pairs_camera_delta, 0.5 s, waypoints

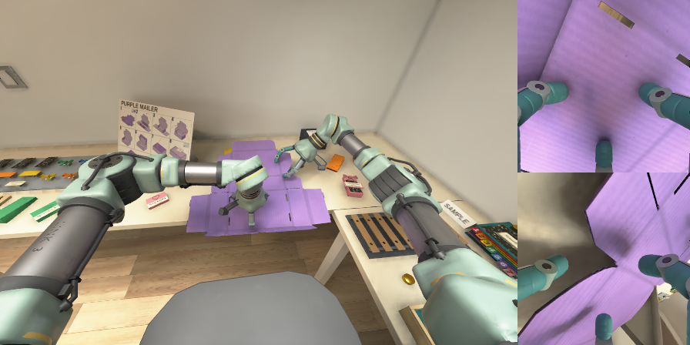R 106 -16 710, -65 61 45, -68 -21 -70, 73, tips 0 -45 147, 38 22 147, -38 22 146. L -27 129 608, -2 53 85, -90 -37 22, 74, tips 0 45 147, 39 -22 147, -39 -22 147. Base. Head -7 40. Camera 514, 0 -76 -65

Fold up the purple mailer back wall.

R: position x=-27 y=+5 z=-38 rotation rx=+13.0 ry=-14.2 rz=-4.7 grip=+1 thumb thumb_x=+0 thumb_y=+0 thumb_z=+0 index index_x=+0 index_y=+0 index_z=+0 middle middle_x=-1 middle_y=+1 middle_z=+0 | L: position x=-1 y=+8 z=+14 rotation rx=-11.5 ry=+0.1 rz=-0.6 grip=+2 thumb thumb_x=+0 thumb_y=+1 thumb_z=+0 index index_x=-2 index_y=-5 index_z=+1 middle middle_x=-1 middle_y=-5 middle_z=+0 | base forward=+0 left=+0 turn_left=+0.0
